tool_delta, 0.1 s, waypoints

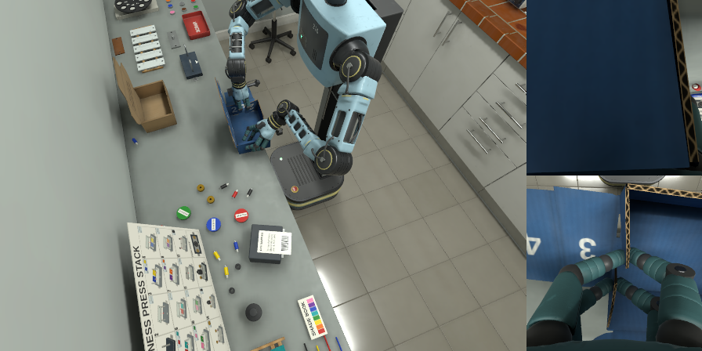R -114 976 848, 0 100 0, 37 0 -93, 0, tips 19 6 124, 19 19 130, -19 6 126, -19 -7 125. L -76 980 649, -72 66 -24, 32 0 -95, 35, tips 18 26 131, 19 -25 131, -19 -21 131, -19 22 132. Base. Camera 1883, -2 89 45, 100 2 0

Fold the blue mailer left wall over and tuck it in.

R500500502501501500500t500515489i500476490m500486492r500514492 L500500502500501500465t500481493i500527489m500524488r500474488 B500500500
